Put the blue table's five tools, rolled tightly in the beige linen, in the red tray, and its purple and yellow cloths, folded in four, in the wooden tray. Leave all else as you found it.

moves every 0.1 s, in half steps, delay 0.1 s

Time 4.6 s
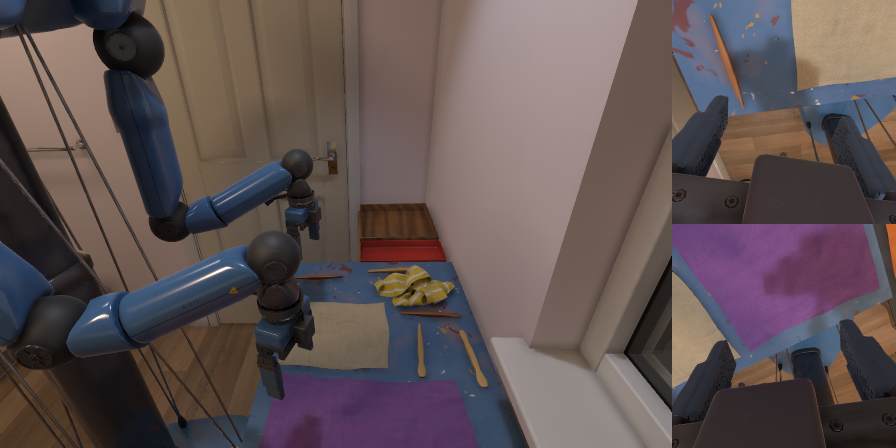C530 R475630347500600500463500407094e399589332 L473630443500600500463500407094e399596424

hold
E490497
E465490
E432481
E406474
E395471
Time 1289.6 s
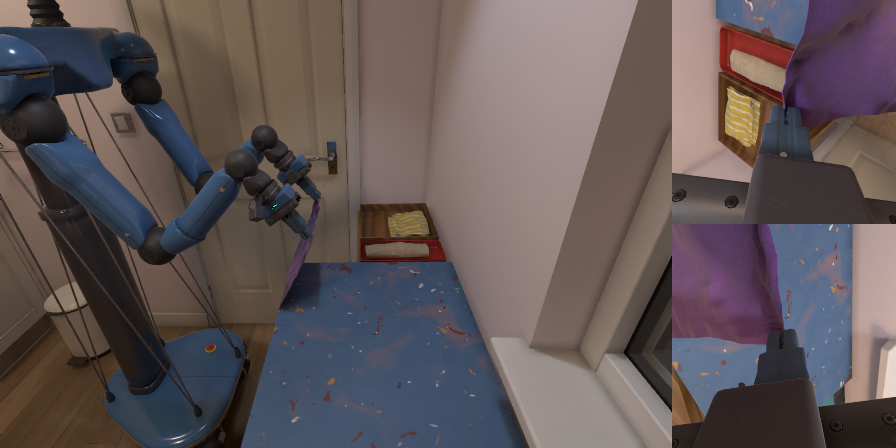C530 R480616434559580498580441497002e382617433 L482616491559580498420559503001e388613519

R548516498 L546518498500500500500
R548518498500500500500 L548518498
R546520496 L546518498
R546518496 L546520498
R544518498 L544518498500500500500
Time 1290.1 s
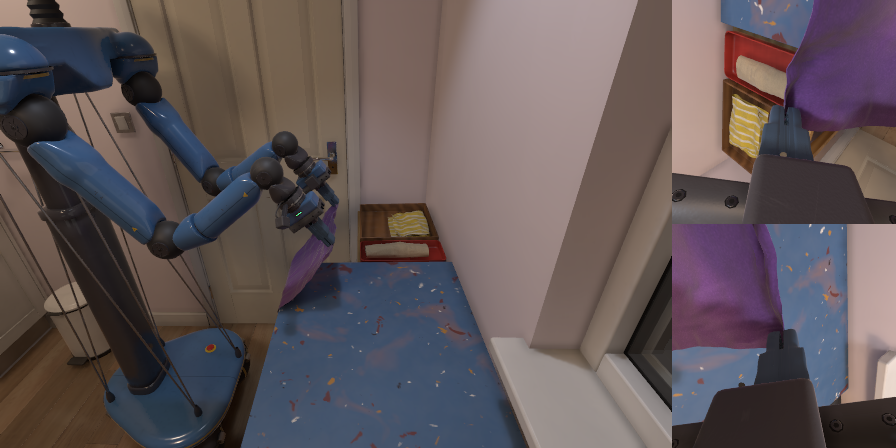C530 R495622434559581498581441497002e389613433 L497622490559581498419559503001e395608518

R542518499 L542518501
R540518499 L540518501
R538518499 L538518499
R538516499 L538518499
R536518499 L538518499
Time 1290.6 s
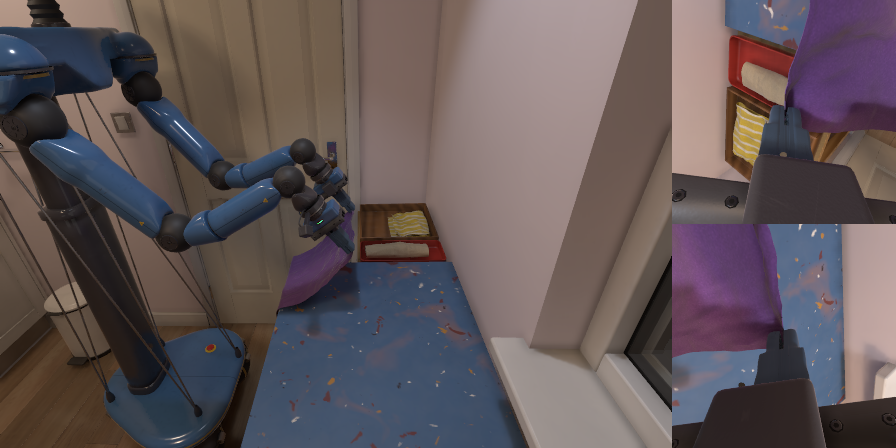C530 R505627433559581498581441497002e396607433 L507627490559581498419559503001e402602517

R536518499 L536518499
R536518499 L534518499
R534518497 L534518499
R534518497 L534520499
R534520499 L534520499
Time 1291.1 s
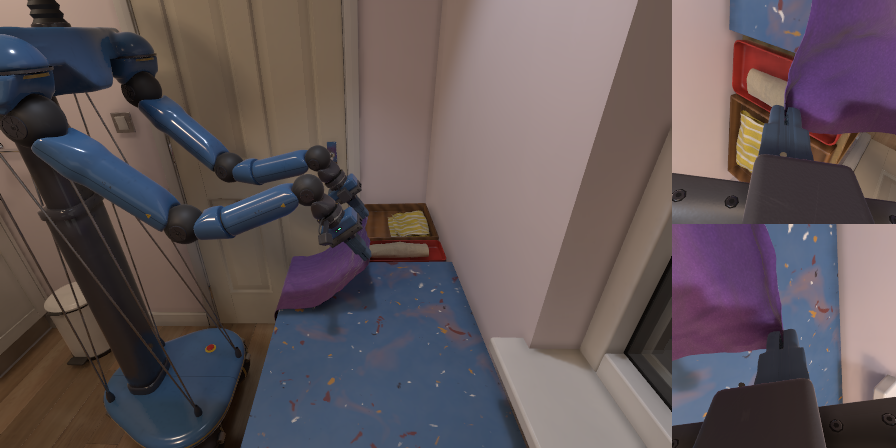C530 R516633433559581498580441497002e403601433 L519633489559581498419559503001e409594516

R532520499 L534520499
R530520499 L532520499
R530520497 L530520499
R526518497 L526516499
R522514499 L522514499
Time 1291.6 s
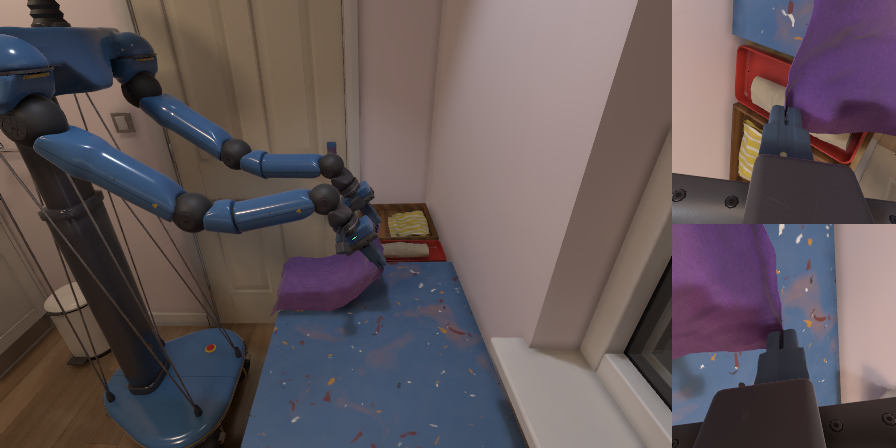C530 R525639432559581498581441497002e410592432 L527639489559581498419559503001e417581515

R518512499 L518512499
R510506500 L508506500
hold
R498498500498500502500
hold
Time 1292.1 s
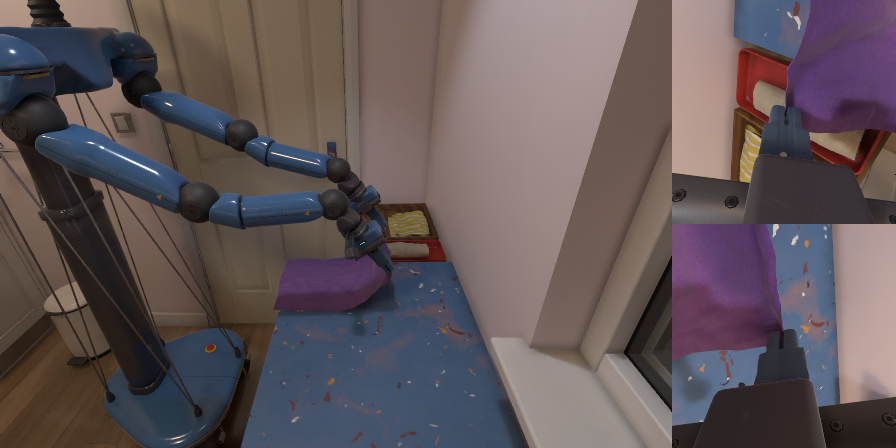C530 R528641432559581498581441497002e413588433 L530641489559581498419559503001e422571513

hold
hold
hold
R498500498
hold
hold
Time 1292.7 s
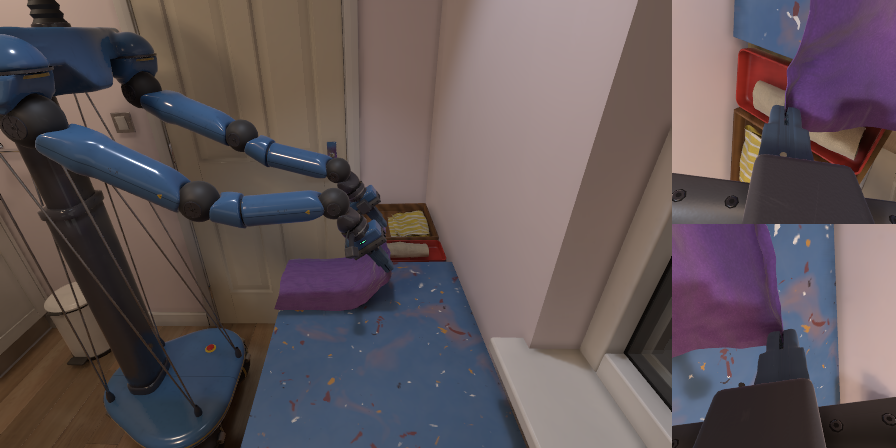C530 R528641432559581497581441497002e413588433 L530641489559581498419559503001e422571513

hold
R490494498 L494496500
R480488499 L482490501
R476486501 L474486503500500502500
R470484501 L470482503
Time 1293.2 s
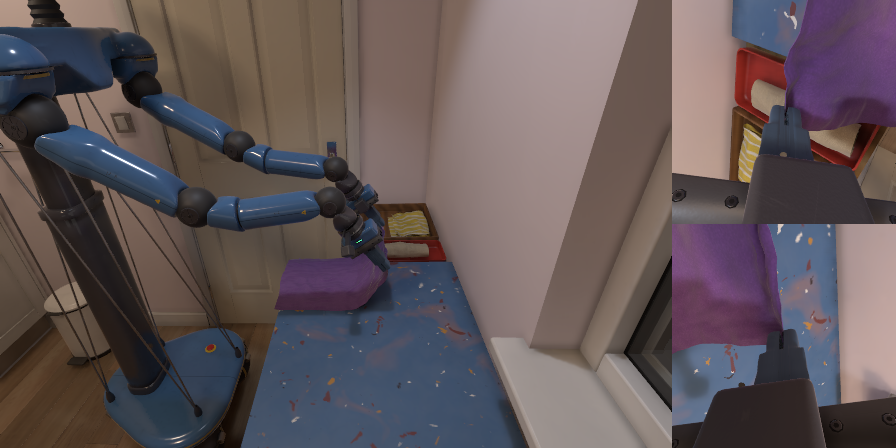C530 R524639432558581498581441497002e410593433 L527639489558581498419558503001e417583515

R464482501500502502500 L464482503
R460484501 L460486501
R458488501500500502500 L460488501500500502500
R458492501 L460490503
R460494501500500504500 L458494503500500504500
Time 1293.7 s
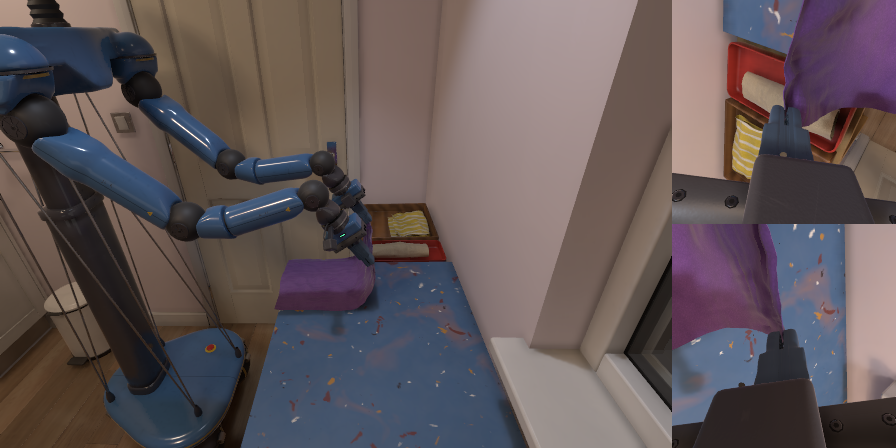C530 R513636433557582497582443497002e401603433 L516635489557582497418557503001e407597517

R458496501 L458496503
R458498501500500504500 L458496503500500504500
R458498501500500506500 L458498501502500506500
R458498499500500506500 L458498501502500506500
R458498499500500504500 L460498501500500504500
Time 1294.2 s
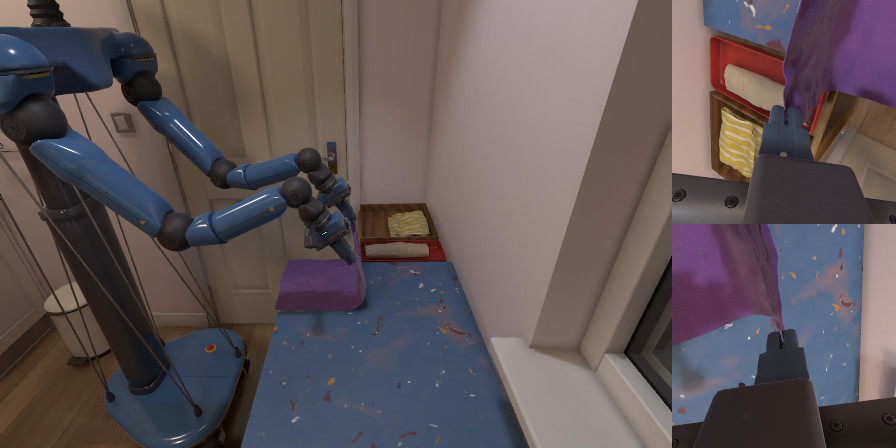C530 R500635433553585498584447496002e394609433 L503635490553585498415553504001e400604518

R460500501500500504500 L460500503500500504500
R462502501500500506500 L460504503500500506500
R460506501500500508500 L460506503500500508500
R460512499500500510500 L460512501500498510500
R462520499500500510500 L462520501500498510500
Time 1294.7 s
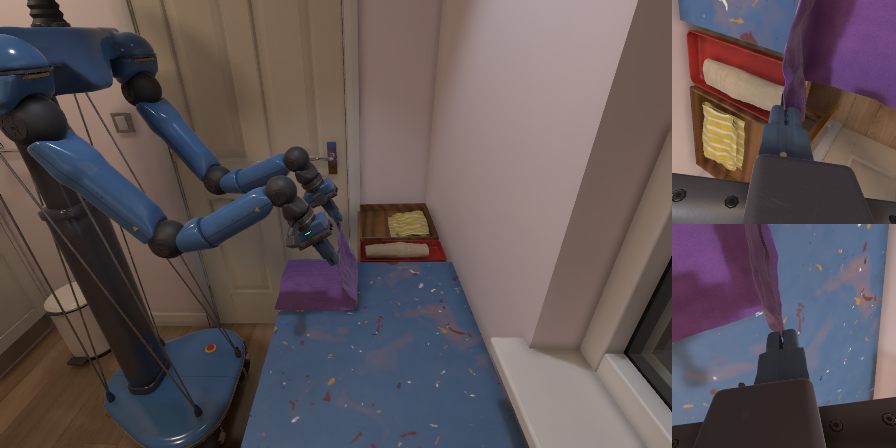C530 R490636433548588498587452496002e387614433 L493636490548588498412548503001e393610519

R464526499500500510500 L462526501500500508500
R464530501498502510500 L462528501500500508500
R464530501498502508500 L462530501502500510500
R464530501500500508500 L464530501502500510500
R466528499500500510500 L464528501500500510500
